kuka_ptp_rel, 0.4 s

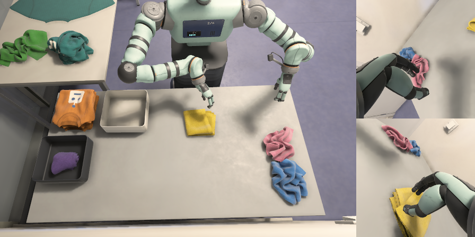R joints 91 41 -87 132 57 -92 117, 416 17 850, 14 5 -99, 85 50 15, 35, tips 13 17 104, 17 64 105, 3 66 105. L joints 35 61 8 130 113 -135 87, 446 311 961, -9 0 -100, -99 8 9, 39, tips 13 -14 104, 18 -65 105, 3 -65 105. Torso joints 175. Base. Camera 948 -107 1797, -42 -2 -91, 2 100 -3

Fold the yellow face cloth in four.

R: PTP_REL {A1 -0.86, A2 -6.60, A3 -0.63, A4 3.35, A5 9.67, A6 -25.52, A7 27.11}
R: GRIP(26.0)
R: SET_thumb({thumb_x -0.1, thumb_y 4.8, thumb_z -0.6})
R: SET_index({index_x -0.1, index_y -3.4, index_z -0.2})
R: SET_middle({middle_x 0.0, middle_y -3.3, middle_z 0.1})
L: GRIP(38.9)
